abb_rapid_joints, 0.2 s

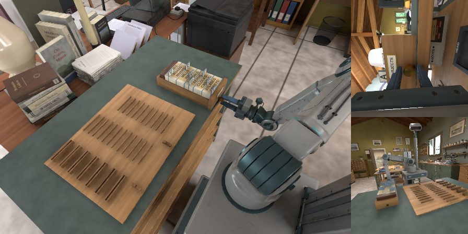R joints 113 71 21 121 80 68 79, 274 -360 15, 100 -4 0, 0 -8 -100, 34. Torso joints 566. Base. Camera 156 260 697, 32 -50 -81, -86 -52 -2
MoveAbsJ [113.2,71.4,21.2,121.0,79.6,68.3,78.9], vmax, fine, tool0;
g_MoveTo 33.5;
Set_torso [566.1];
Set_base [0.0,0.0,0.0];

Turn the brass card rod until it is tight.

MoveAbsJ [115.0,72.0,23.1,121.1,78.4,66.0,50.5], vmax, fine, tool0;
Set_base [0.1,0.0,0.0];
